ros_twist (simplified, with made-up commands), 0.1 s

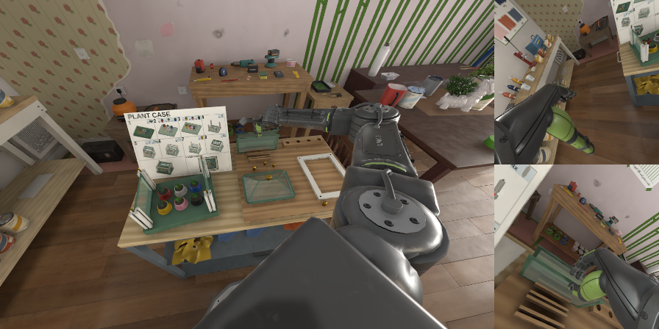R 559 -502 131, 14 -9 -99, 85 -49 17, 13, tips 15 33 124, 24 61 125, 6 61 125, -10 41 66, -21 39 60. L 278 425 345, 0 0 -100, -100 0 0, 96, tips 15 12 123, 21 -106 124, 4 -106 125, -13 -107 122, -28 -104 102. Base. Head -39 48. Camera 82 -50 626, 53 -42 -74, -63 -78 0

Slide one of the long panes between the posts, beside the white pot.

right_twist: {linear: {x: -0.003, y: 0.000, z: -0.062}, angular: {x: 0.00, y: 0.00, z: 0.00}}
right_gripper: {position: 0.013}
right_thumb: {thumb_x: 0.000, thumb_y: 0.000, thumb_z: 0.000}
right_index: {index_x: 0.000, index_y: 0.000, index_z: 0.000}
right_middle: {middle_x: 0.000, middle_y: 0.000, middle_z: 0.000}
right_ring: {ring_x: 0.000, ring_y: 0.000, ring_z: 0.000}
right_little: {little_x: 0.000, little_y: 0.000, little_z: 0.000}
left_twist: {linear: {x: 0.000, y: 0.000, z: 0.000}, angular: {x: 0.00, y: 0.00, z: 0.00}}
left_gripper: {position: 0.096}
left_thumb: {thumb_x: 0.000, thumb_y: 0.000, thumb_z: 0.000}
left_index: {index_x: 0.000, index_y: 0.000, index_z: 0.000}
left_middle: {middle_x: 0.000, middle_y: 0.000, middle_z: 0.000}
left_ring: {ring_x: 0.000, ring_y: 0.000, ring_z: 0.000}
left_little: {little_x: 0.000, little_y: 0.000, little_z: 0.000}
cmd_vel: {linear: {x: 0.000, y: 0.000}, angular: {z: 0.00}}
head: {pan: 0.00, tilt: 0.00}
